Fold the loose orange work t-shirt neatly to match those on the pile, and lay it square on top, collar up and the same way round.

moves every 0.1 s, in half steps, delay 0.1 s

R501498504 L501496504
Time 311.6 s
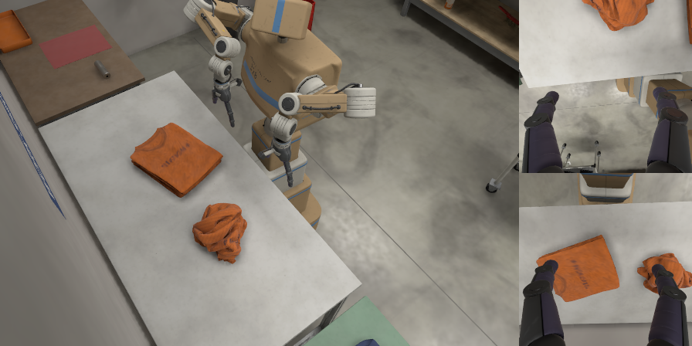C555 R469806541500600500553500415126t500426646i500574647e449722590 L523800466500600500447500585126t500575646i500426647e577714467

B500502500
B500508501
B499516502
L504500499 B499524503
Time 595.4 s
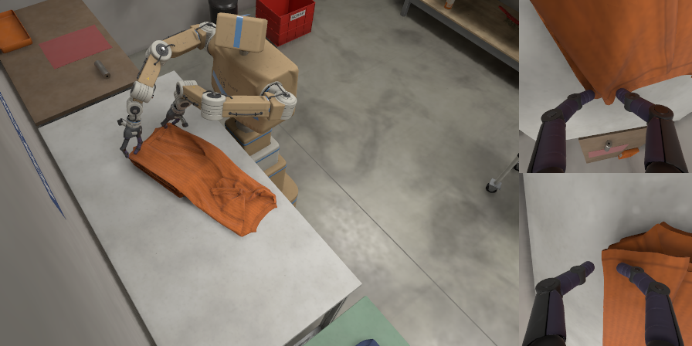C555 R365866532480592466554539574030t500476646i500523647e399788607 L401869579461591517429482432028t500523646i500478646e463785529

R507470509 L513466496
R509462510 L515458496
R513458511 L517454493
R514456513 L519454493
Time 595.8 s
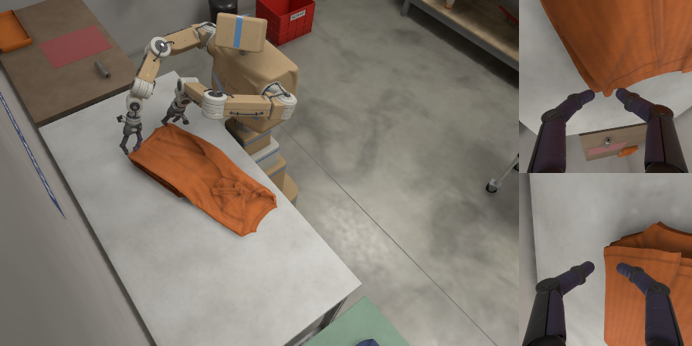C555 R366860534480592466554539574030t500477646i500523647e398783610 L404862578461591517429482432028t500523646i500478646e465780527

R514458513 L519456493
R516458512 L516456491
R515466510 L515464494
R513476509 L511474495
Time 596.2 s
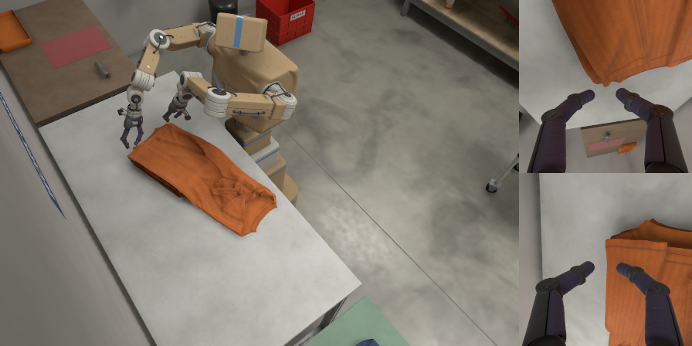C555 R369851536479592466554540574030t500477646i500523647e397777613 L407853576461590517429482431028t500523646i500478646e468774524

R508486506 L508486498
hold
hold
hold
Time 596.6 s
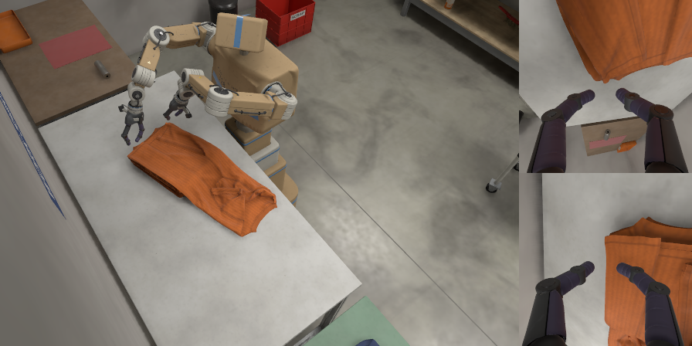C555 R370849537480592466554539574030t500477646i500523647e397776613 L408851575461591517429482431028t500523646i500478646e469773524

hold
L502496501 B499504500
B497512500
B495521500
B493530500
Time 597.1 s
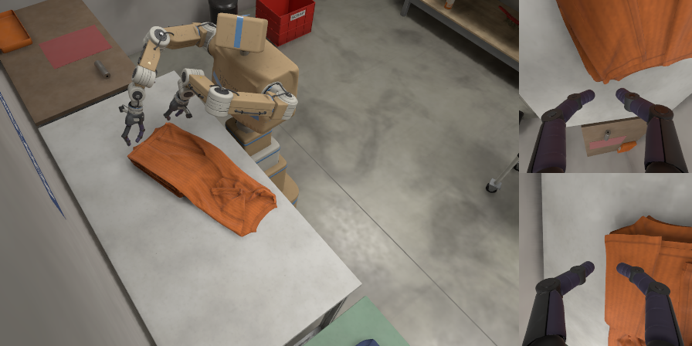C555 R373850534480592466554539574030t500477646i500523647e401776610 L411851573461591516429482432028t500523646i500478646e472773521

B491537500
B489545500
B487552500
B486556500
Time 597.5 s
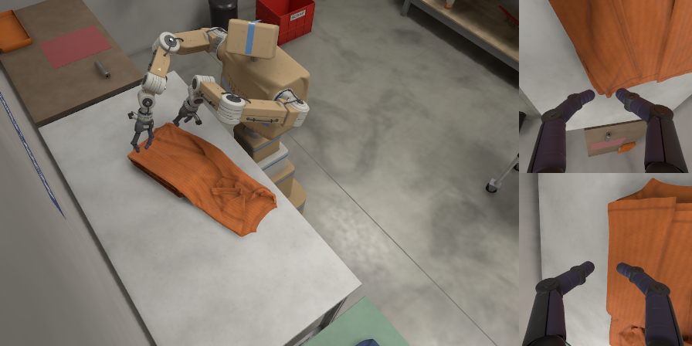C555 R386849524480592466554539574030t500477646i500523647e416776598 L424850563461591517429482432028t500523646i500478646e487773509

B485562500
L504498499 B484567500
B483569499
B484568500
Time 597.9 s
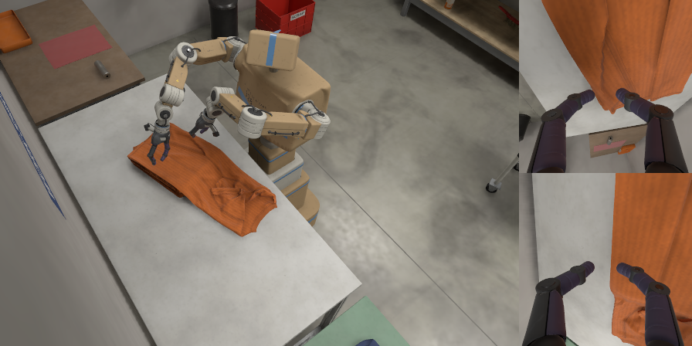C555 R410849504480592466554539574030t500477646i500523647e438776581 L448850542461591517429482432028t500523646i500478646e509773491

B484569500
B484567500
B484564500
B485560500
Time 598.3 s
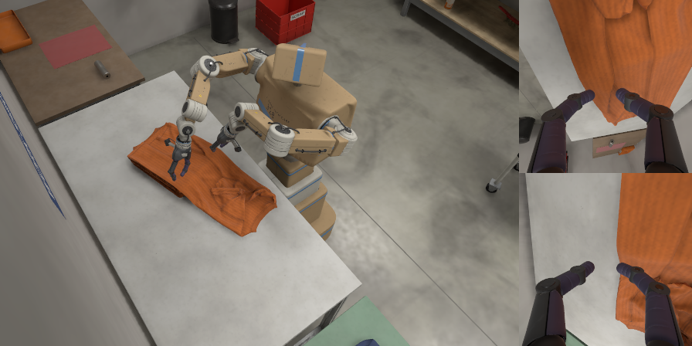C555 R433849485480592466554539574030t500477646i500523647e460776562 L471851524461591517429482432028t500523646i500478646e531773472

B486556500
B488550500
B490544500
B492535500
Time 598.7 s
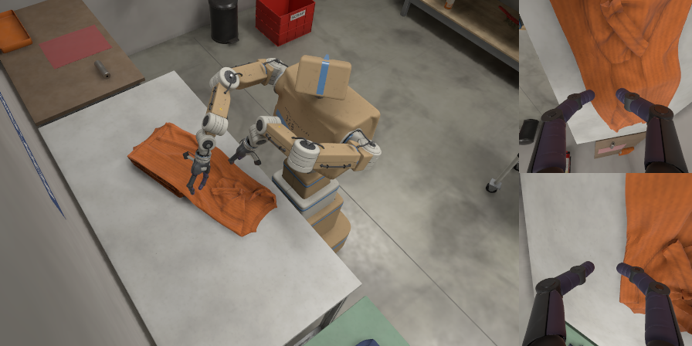C555 R448849472479592467554539574030t500477646i500523647e477776548 L487850511461591517429482432028t500523646i500478646e548773458

B493528500
B495519500
B497510500
hold
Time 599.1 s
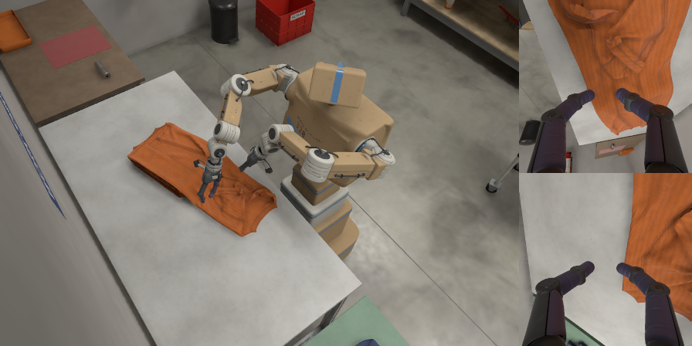C555 R457849465479592467554539574030t500477646i500523647e484776542 L495850504461591517429482432028t500523646i500478646e555773453

hold
hold
hold
R503496503 L505496496
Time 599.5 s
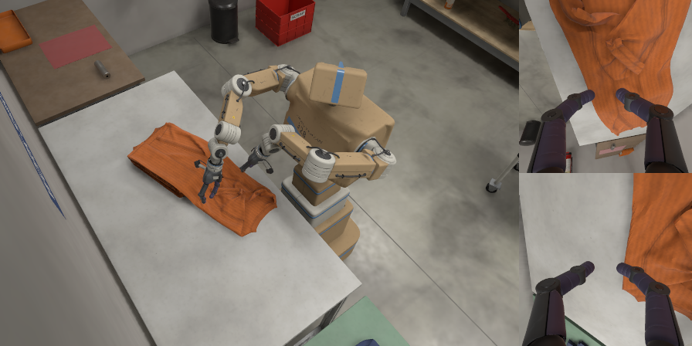C555 R456850466480592466554539574030t500477646i500523647e484776542 L495851504461591517429482432028t500523646i500478646e556773453

R499496511501504498500 L513498486498504499500
R495496518501510496500 L520498469493510498500
R492496529502516491500 L533498449491516496500
R493498540503520489500 L542498434488520495500
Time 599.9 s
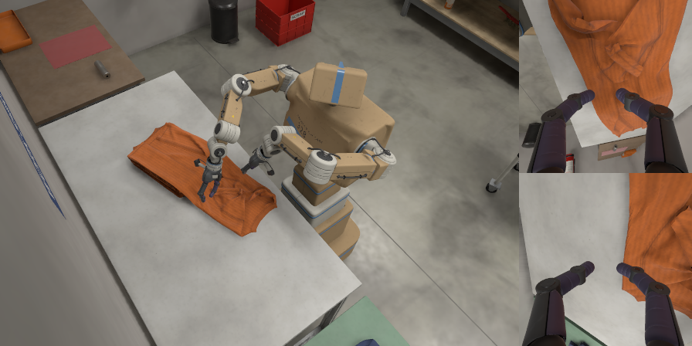C555 R455849469481593468560537571030t500477646i500523647e483775544 L499851498464592515425481437028t500523646i500478646e558772448

R496498545502524487500 L543498425486522496500
R499496548502526487500 L543500423486524494500
R505496548504524484500 L541500424484524494500
R510498549504526484500 L537500425484526494500
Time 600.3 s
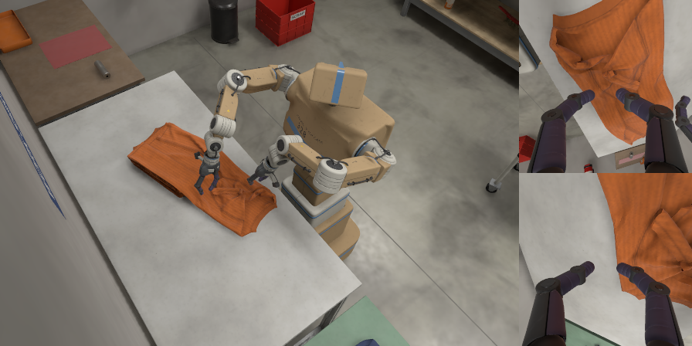C555 R454849478484595472574530561030t500477646i500523647e478774551 L506851484468594512416478451028t500523646i500478646e566770437

R519498546504528484500 L532502429483526492500e530486475
R524498541506528484500 L525502435483526492500
R531498535504530484500 L518500441484526494500
R536500531504530486500 L511502445486526494500
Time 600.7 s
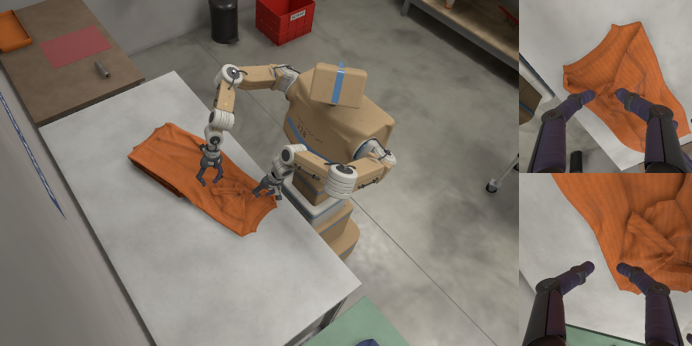C555 R458849487490597478587520545030t500477646i500523647e475774556 L512852469475596507407477471028t500523646i500478646e572768432

R542502532505530488500e498492513 L501504444486524496500
R550504536505530488500e498488515 L494506443486524496500
R555504539502530487500e495486520 L490506444486524496500
R555506540502530487500e493492521 L487508446488522495500
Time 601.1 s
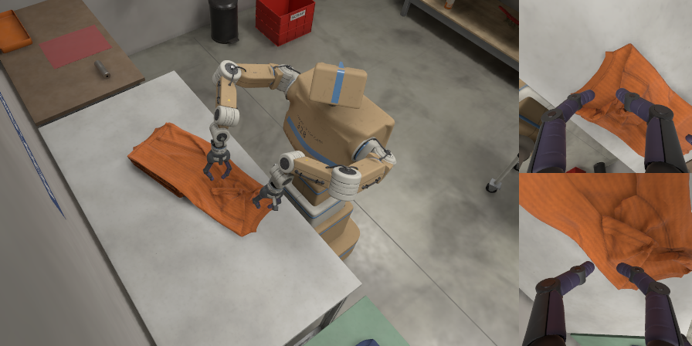C555 R467850494493598482596511524030t500477646i500523647e474772561 L512853456479598502403479491028t500523646i500478646e573767432

R557508540505530488500e492500517 L483510449488522495500
R557510540505532488500e490508515 L482512451486524496500
R556508536504532486500e492504515 L480510458486524496500
R554510535504530486500e497496511 L481512468486524496500
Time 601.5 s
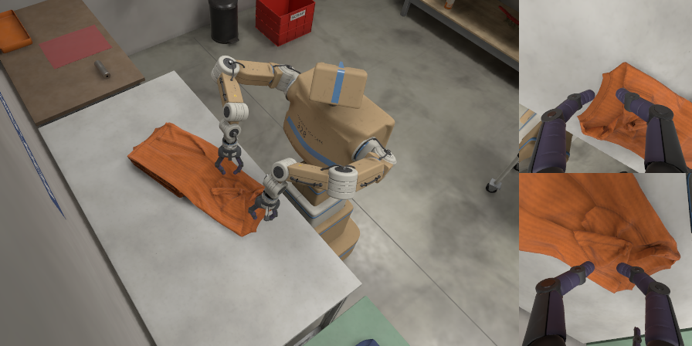C555 R480853503498599485600501498030t500477646i500523647e472772565 L507856444483599496402484512028t500523646i500478646e570768434

R550510529505530488500e499498504 L481512476488524495500
R549514526506532492500e499506496 L479514485488524495500
R552518516507532494500 L476516490491526496500
R557520509509530493500 L476518496493526496500
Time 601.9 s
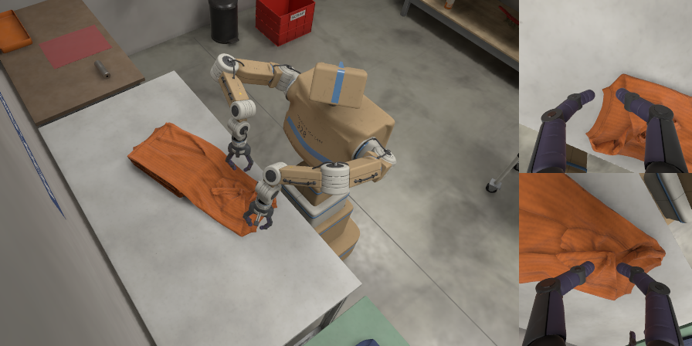C555 R489856508501599488598496478030t500477646i500523647e472772564 L503859440486599492405489528028t500523646i500478646e564771439

R560522500509532493500 L475522501492526494500
R560524491509532495500 L474524510490526494500
R560528485509530495500 L472524518491526496500e463534538
R557526480507530496500 L473524522493524496500e464544535
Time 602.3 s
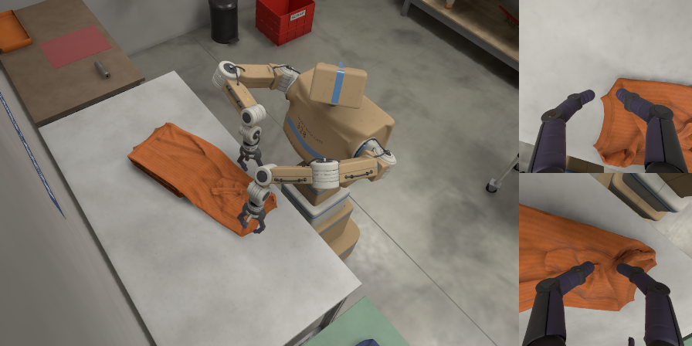C555 R501861507503600494590495456030t500477646i500523647e476775554 L497865441489599488412495547028t500523646i500478646e557776447

R546522479505524496500 L477520523495520495500e468544534
R535518484503518497500 L484516523495516497500e475534530
R519508493501510498500 L492506515
hold
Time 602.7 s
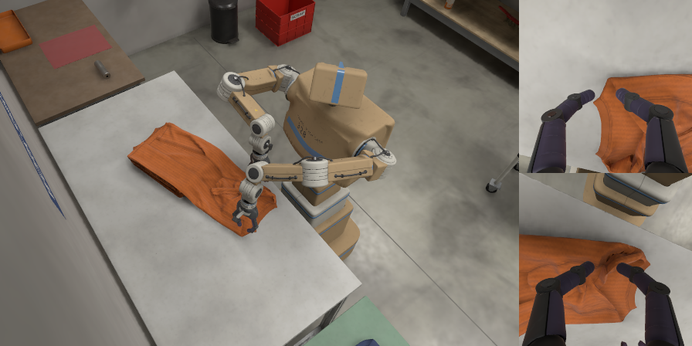C555 R510866503504600497581495442030t500477646i500523647e479779547 L492869445490599486419500559028t500523646i500478646e552782452

hold
L504498501
hold
hold
